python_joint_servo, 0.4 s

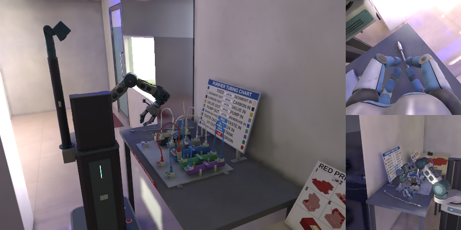R joints 42 67 42 85 -47 90 18, 145 -387 72, 20 58 -79, 23 -81 -54, 22, tips 0 -21 157, 20 0 158, 0 21 157, -21 0 158. Torso joints 573. Base. Camera -1597 119 728, 87 -37 -32, -40 -92 -2
arm.servo_j([0.736, 1.167, 0.734, 1.492, -0.814, 1.574, 0.315])
arm.gripper.move(0.022)
arm.move_thumb(0.000, -0.021, 0.157)
arm.move_index(0.020, 0.000, 0.158)
arm.move_middle(0.000, 0.021, 0.157)
arm.move_ring(-0.021, 0.000, 0.158)
torso.move(0.573)
base.move(0.000, 0.000, 0.000)

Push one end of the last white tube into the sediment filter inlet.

arm.servo_j([1.002, 0.872, 0.790, 1.575, -1.017, 1.545, 0.257])
arm.move_index(0.021, 0.000, 0.158)
arm.move_middle(0.000, 0.020, 0.158)
arm.move_ring(-0.022, 0.000, 0.158)
